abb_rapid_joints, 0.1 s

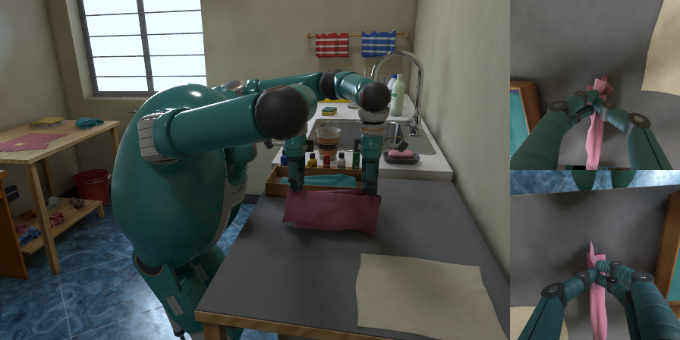R joints 114 48 -77 127 104 -83 9, 313 -38 110, -1 0 -100, -5 100 0, 0, tips 0 -2 143, 12 9 144, -12 6 146. L joints 112 31 -75 78 -82 92 -16, 501 -24 115, 1 1 -100, 5 -100 -1, 0, tips 0 5 143, 12 -2 147, -12 -8 143. Torso joints 453. Base. Camera 516 -1000 524, -29 89 -35, 95 30 -4
T_ROB_R: MoveAbsJ [114.4,48.4,-77.2,126.9,104.3,-82.8,9.5], vmax, fine, tool0;
T_ROB_R: g_MoveTo 0.0;
T_ROB_R: Set_thumb [0.0,-2.2,142.8];
T_ROB_R: Set_index [11.5,8.9,143.9];
T_ROB_R: Set_middle [-11.5,5.6,145.8];
T_ROB_L: MoveAbsJ [111.6,31.2,-75.5,78.4,-82.1,91.7,-15.8], vmax, fine, tool0;
T_ROB_L: g_MoveTo 0.0;
T_ROB_L: Set_thumb [0.0,4.5,143.4];
T_ROB_L: Set_index [11.5,-2.0,147.2];
T_ROB_L: Set_middle [-11.5,-7.8,142.9];
Set_torso [452.6];
Set_base [0.0,0.0,0.0];

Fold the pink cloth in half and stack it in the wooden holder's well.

T_ROB_R: MoveAbsJ [113.8,46.1,-78.2,125.7,102.4,-82.0,10.4], vmax, fine, tool0;
T_ROB_R: g_MoveTo 0.4;
T_ROB_R: Set_thumb [0.0,12.1,134.7];
T_ROB_R: Set_index [11.5,0.8,140.6];
T_ROB_R: Set_middle [-11.5,-8.9,138.3];
T_ROB_L: MoveAbsJ [110.1,32.7,-75.9,80.2,-83.0,90.8,-15.9], vmax, fine, tool0;
T_ROB_L: Set_thumb [0.0,-11.2,134.4];
T_ROB_L: Set_index [11.5,16.4,137.5];
T_ROB_L: Set_middle [-11.5,-2.5,141.0];
